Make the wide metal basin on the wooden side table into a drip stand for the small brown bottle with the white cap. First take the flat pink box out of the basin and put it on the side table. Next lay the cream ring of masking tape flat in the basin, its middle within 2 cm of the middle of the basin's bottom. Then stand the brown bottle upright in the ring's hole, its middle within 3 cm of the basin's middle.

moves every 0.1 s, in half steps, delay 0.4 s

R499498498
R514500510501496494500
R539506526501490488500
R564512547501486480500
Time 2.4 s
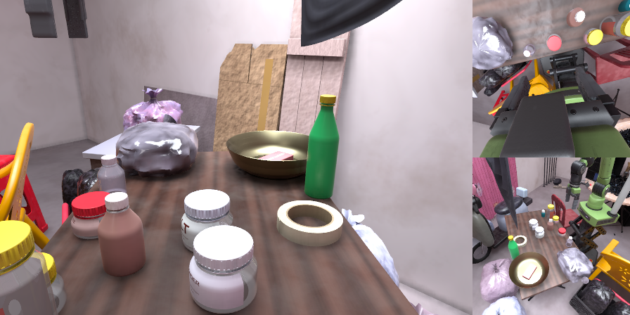C520 R435500380500600500503500400094e382407364

R584514561503482474500
R594516568504478470500
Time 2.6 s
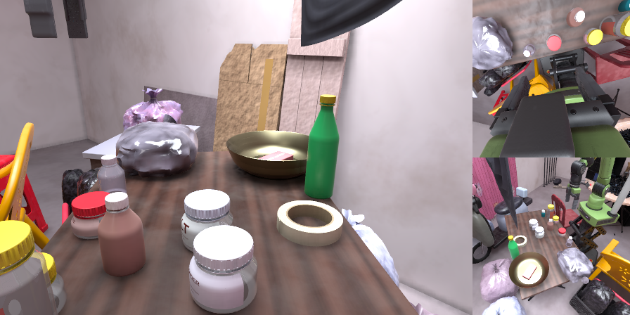C520 R436500381501600500503500400094e383407365

R598516570506478469495
R597516572508478469500
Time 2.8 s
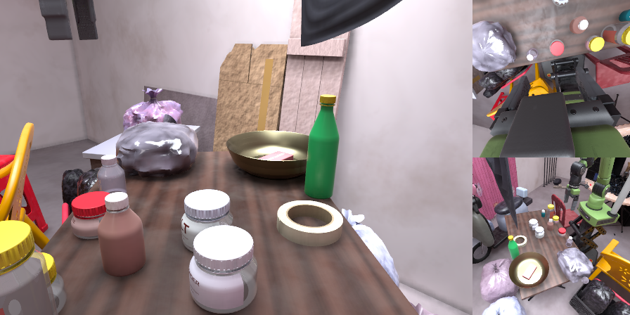C520 R443502385507600500508500400094e386409367

R598514570508478469496
R595512572510478470500
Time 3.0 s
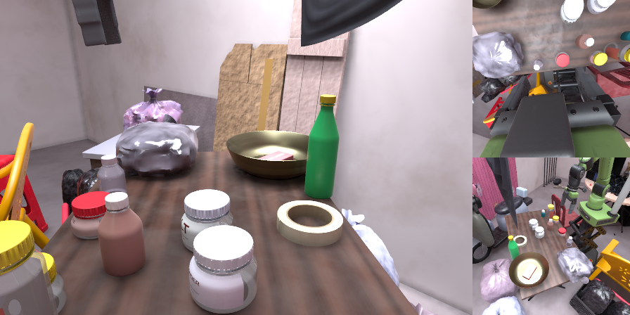C520 R452503392517599502516500401094e391411371

R597512572512478470495
R597512572512478470500
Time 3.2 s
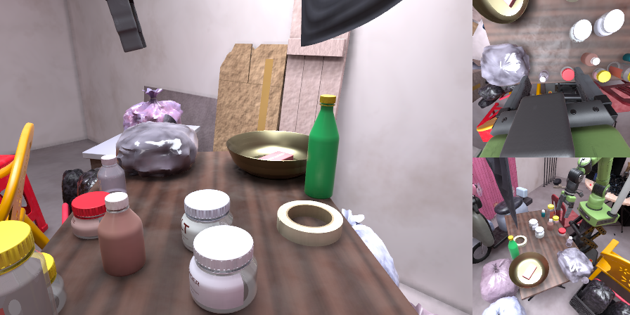C520 R465506402529596507525500403085e396414374

R597514572512478470500
R595512574514478471500
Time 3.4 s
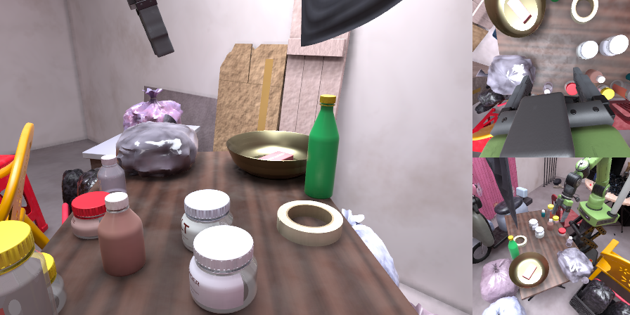C520 R472507407535593511531500405085e401418378

R595512574516478471500
R593510573518478471500
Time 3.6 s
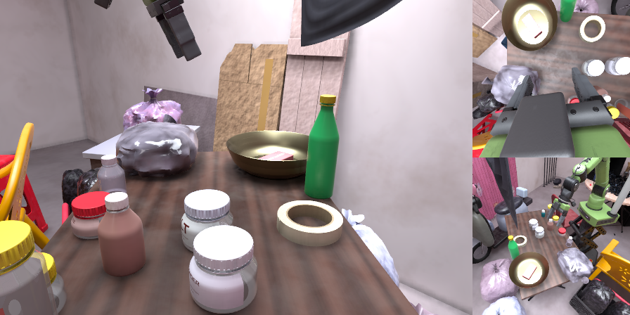C520 R482509415543589518538500407080e406423380

R591510573518478471500
R583508565517480475500
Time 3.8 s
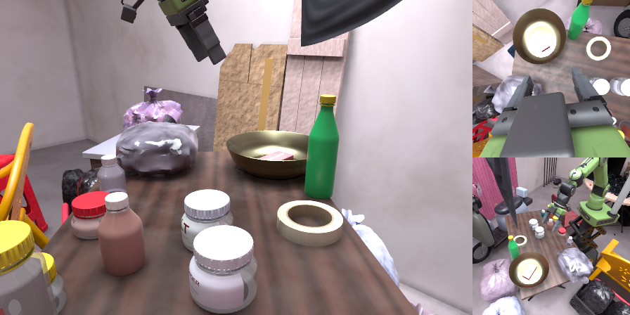C520 R495511424551582527547500412080e412429383

R567506552516484479500
R542502531510488486500
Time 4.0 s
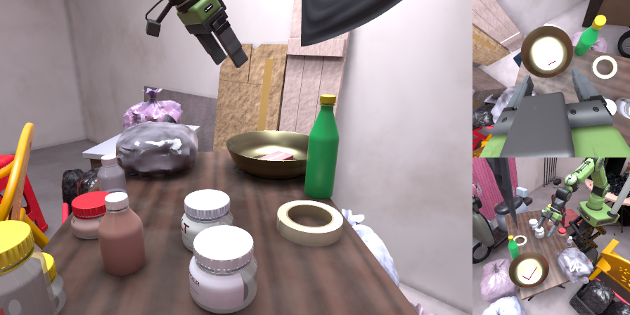C520 R502512430555577533552500414080e418436385

R517498513
hold
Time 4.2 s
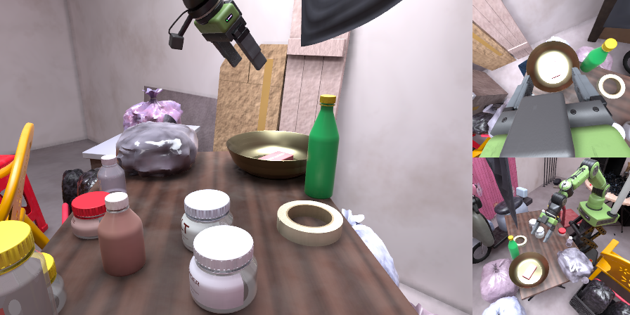C520 R511514437558570541558500418080e424445386

hold
hold
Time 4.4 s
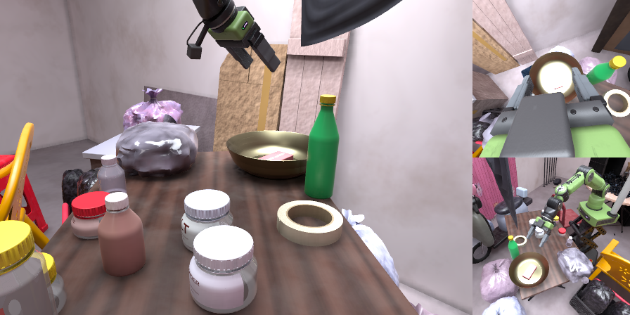C520 R516515441560565546561500421080e427451386

hold
hold
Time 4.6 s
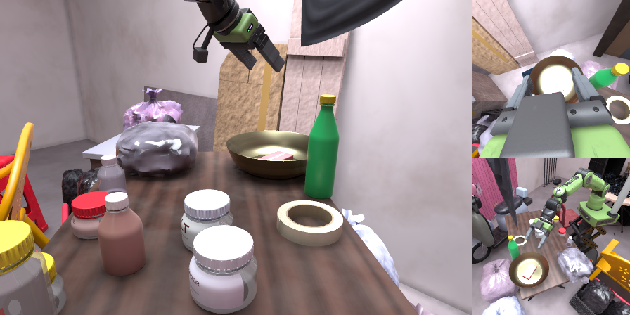C520 R516514442560565547562500422080e427452386

R497494497
hold
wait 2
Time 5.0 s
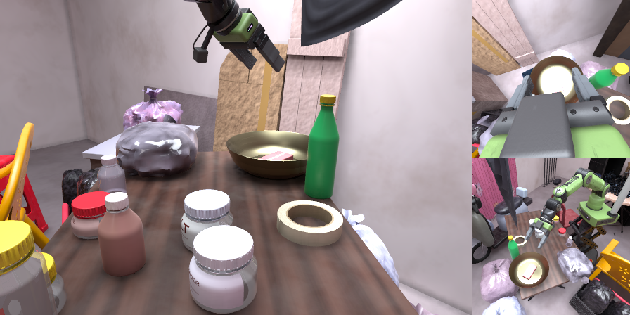C520 R516514442560564547562500421080e427452386

R499498498
R499504498e501510502
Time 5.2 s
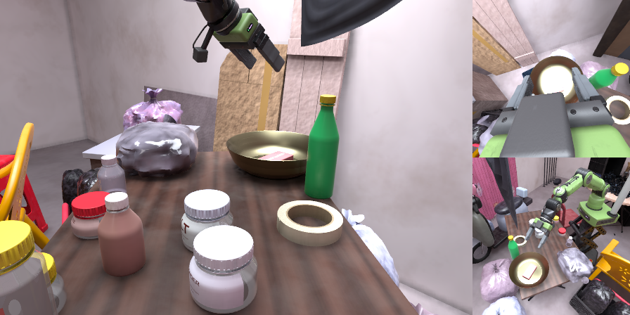C520 R516514442560564547562500421080e427451386

R499514498e500520502
R497528497e500534500
R497538497e500544500
R499548498e502552500
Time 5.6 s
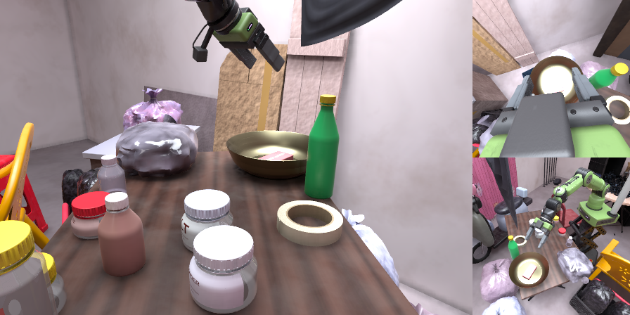C520 R516514442560564547562500421080e427452386

R499548498e504552501
R499548498e502550500
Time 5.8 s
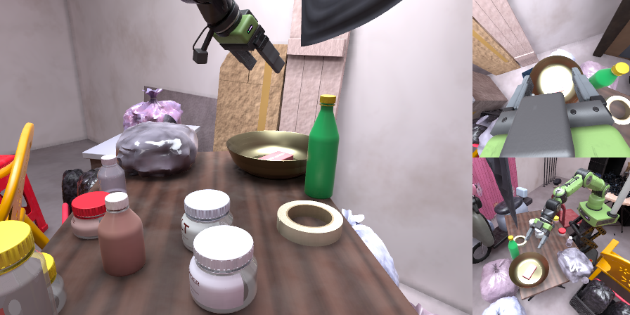C520 R516516442560564547562500421080e427455386

R497540497e500546500
R498542500e500548500
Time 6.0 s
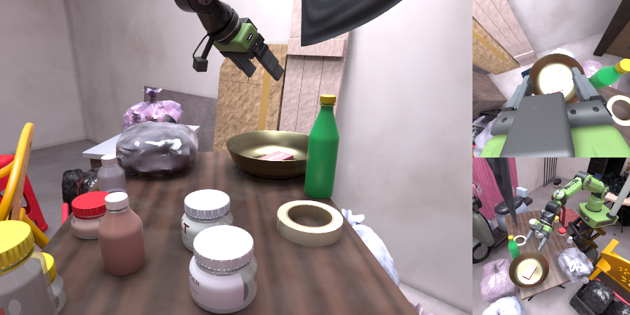C520 R516521441560565547562500421080e427460386

R499540498e500546500
R499538498e500544500
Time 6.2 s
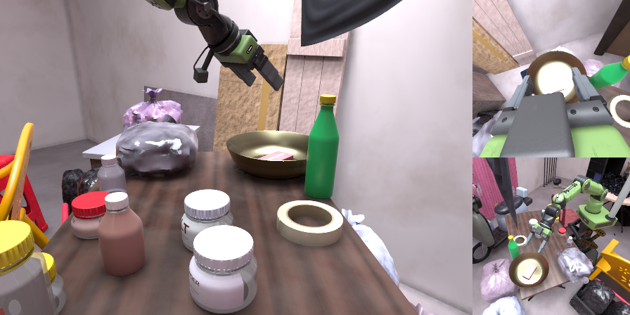C520 R516527441560564547562500421080e427465386

R499534498e500542500
R496536499e500544500
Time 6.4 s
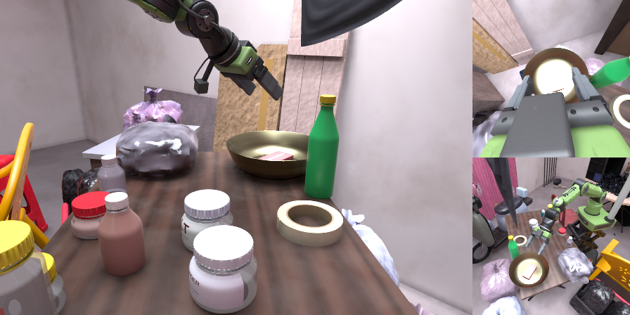C520 R516531441560564547562500421080e427469386

R499540498e500548500
R499546498e502550500
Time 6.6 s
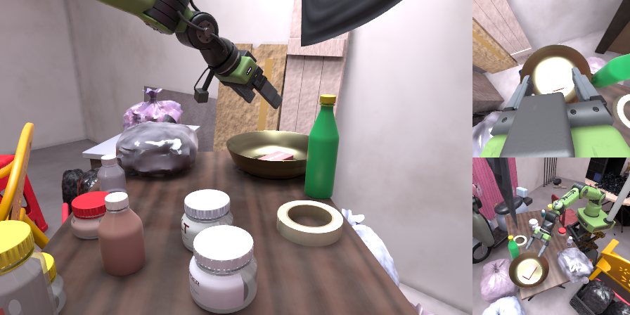C520 R516536441560564547562500421080e428473386

R499540498e502546500
R498534500e500542500
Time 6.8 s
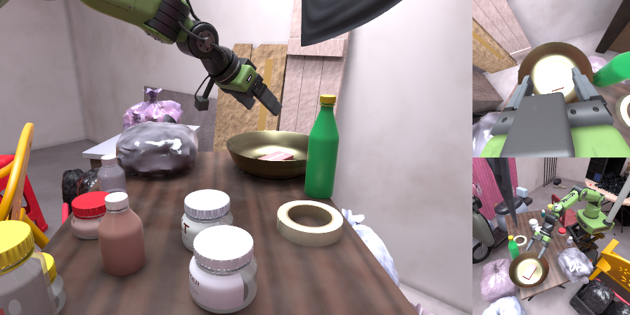C520 R516540441560564547562500421080e427478386

R496536499e500544502
R499540498e500546502
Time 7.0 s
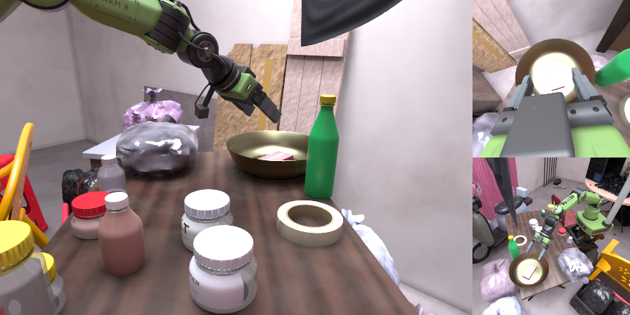C520 R516545441560564547562500421080e428483386

R499536498e500544500
R499526498e499538498
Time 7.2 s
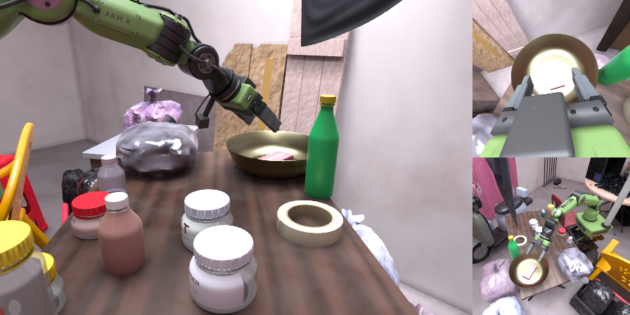C520 R516550441560564547562500421080e427487386

R497514497e498524500
hold
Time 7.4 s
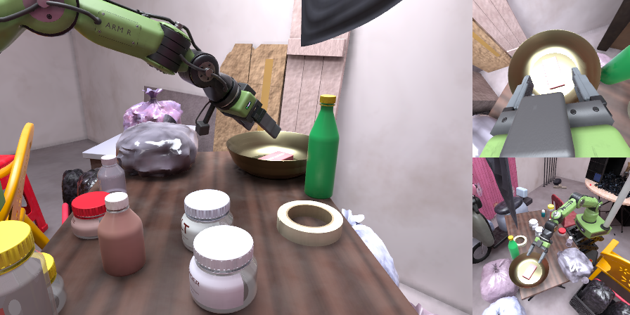C520 R516555442560564547562500421080e427491386

R498496500
hold
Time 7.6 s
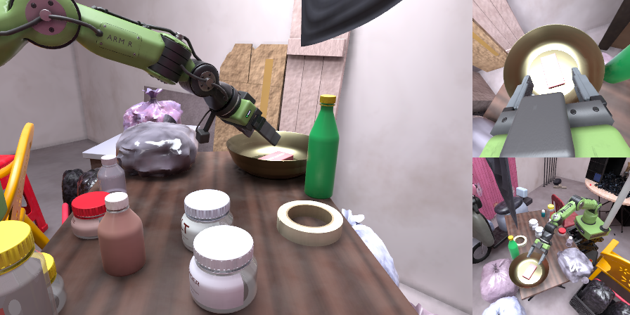C520 R516557442560564547562500422080e427495386

hold
hold
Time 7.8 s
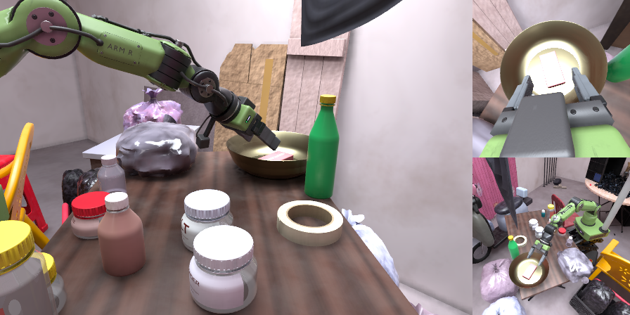C520 R516559441560565547562500421080e427496386

R508516508
R518534517
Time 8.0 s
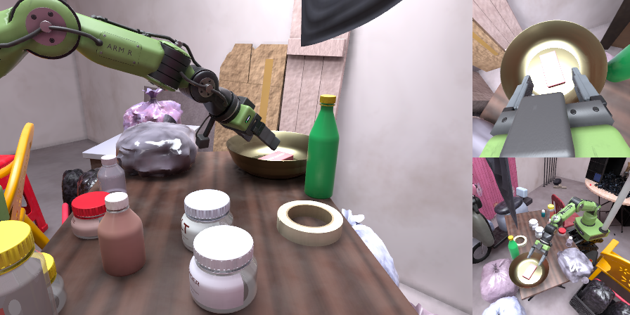C520 R516559441560564547562500421080e427496386

R525546523502498500500
R524542521
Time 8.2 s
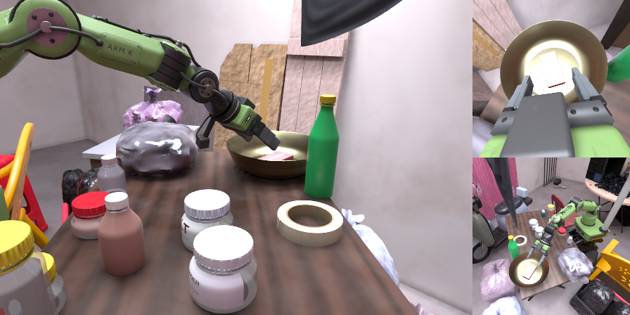C520 R516559442560564547562500421080e427496386

R519534515
R515526512500500498497
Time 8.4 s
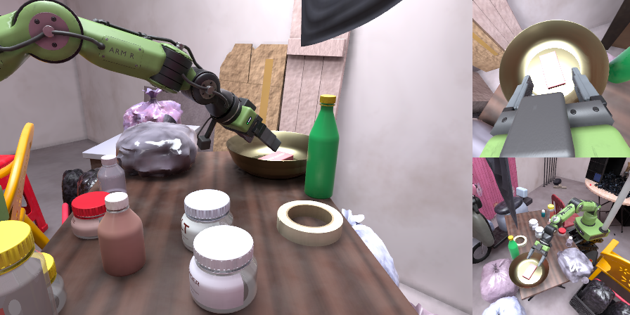C520 R518562443560565547562500422080e429501387

R510518509
R507512506
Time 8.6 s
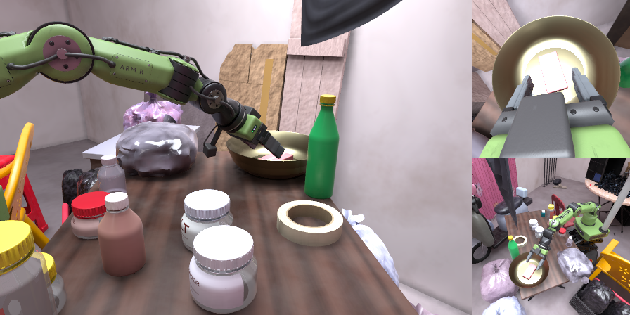C520 R521568446559564548563500422080e431509388

R503504503
R500500500500500500497
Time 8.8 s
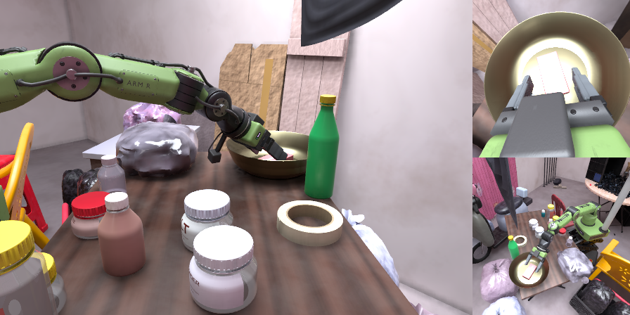C520 R523570447560564548563500422080e432515389

hold
R496496499500500500497
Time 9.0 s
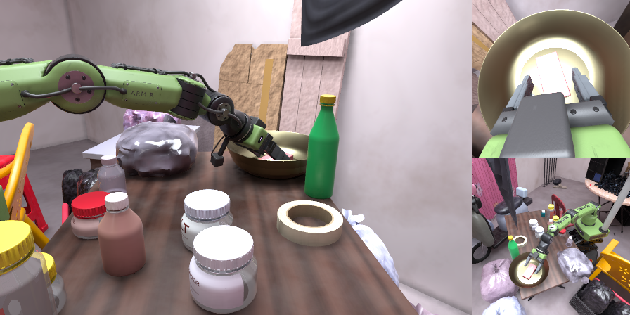C520 R524572448560564548563500422077e432519390

hold
R497498497500500500497
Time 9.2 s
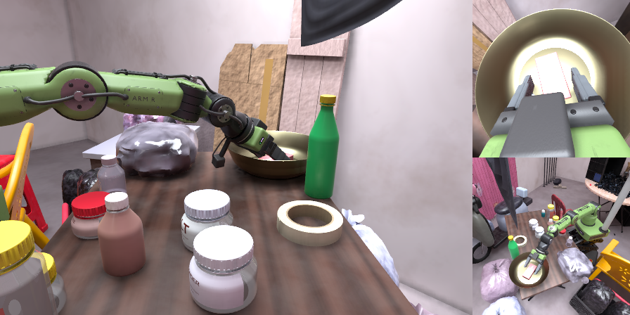C520 R524572448560564548563500422074e433521390

hold
R497496497500500500497
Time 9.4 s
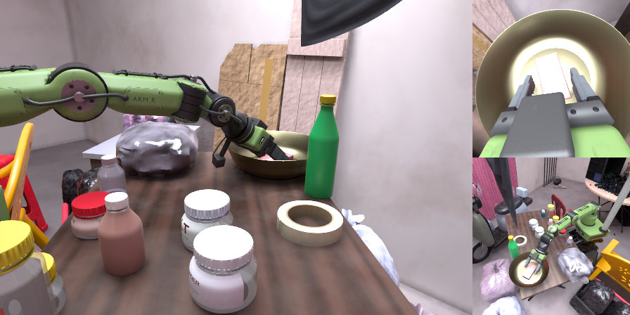C520 R524572448560564548563500422071e433521390

hold
R498496500500500500497
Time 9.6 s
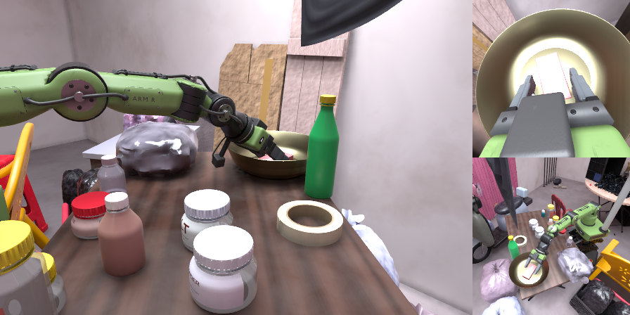C520 R524572448560564548563500422068e433521390

hold
R497498497500500500497
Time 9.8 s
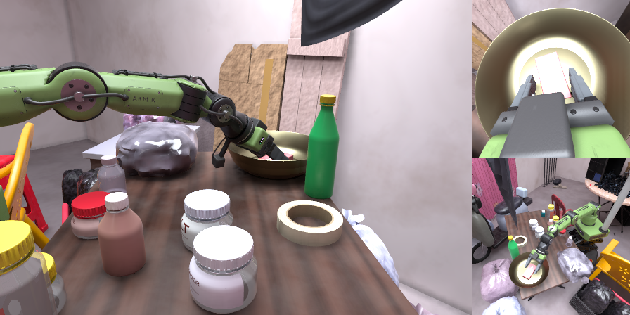C520 R524572448560564548563500422065e433520390

R497498497
R497496497500500498497
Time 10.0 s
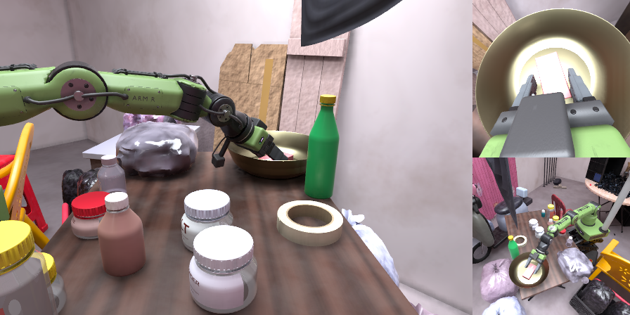C520 R524572448560564548563500422062e433521390

hold
R498496500500500500497
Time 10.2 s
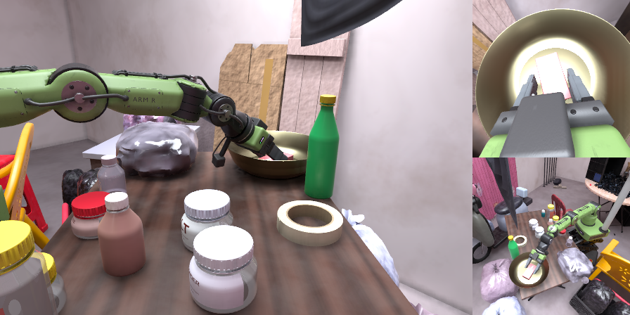C520 R524572448560565548563500422059e433521390

hold
R499498498502500500497
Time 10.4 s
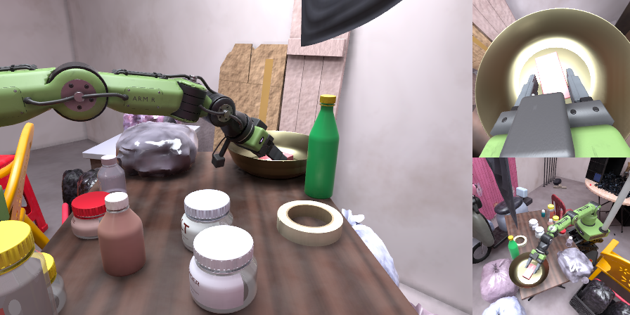C520 R524572448560564548562500422056e433520390

hold
R497496497500500500497
